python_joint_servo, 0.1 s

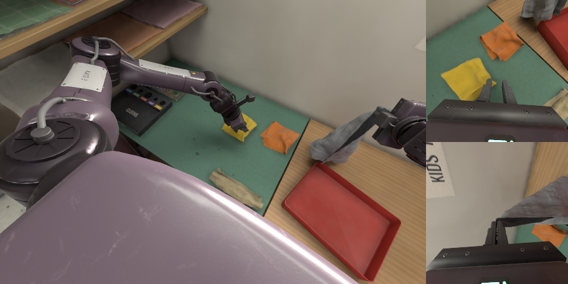R joints 41 50 -39 108 -35 -41 -10, 658 -175 363, 85 22 -48, -46 -12 -88, 2. L joints 74 56 -103 98 -33 -9 -100, 545 174 140, 38 -37 -85, -70 -71 0, 22. Torso joints 853. Base. Head 35 59. Camera 111 39 747, 41 29 -86, 57 -82 0
right.servo_j([0.715, 0.868, -0.684, 1.886, -0.616, -0.709, -0.175])
right.gripper.move(0.002)
left.servo_j([1.300, 0.972, -1.792, 1.715, -0.582, -0.149, -1.739])
left.gripper.move(0.022)
torso.move(0.853)
base.move(0.000, 0.000, 0.000)
head.move(0.608, 1.037)

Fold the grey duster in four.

right.servo_j([0.719, 0.870, -0.679, 1.891, -0.623, -0.706, -0.172])
right.gripper.move(0.000)
